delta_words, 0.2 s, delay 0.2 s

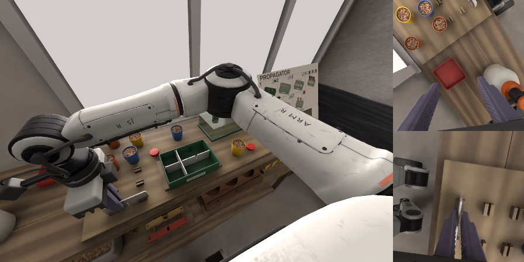R -224 400 141, 0 100 0, -43 0 90, 9. L -457 127 228, 0 100 0, -2 0 -100, 70. Base. Camera 1245, 0 66 75, 100 0 0

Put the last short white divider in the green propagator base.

R up 7 close 9
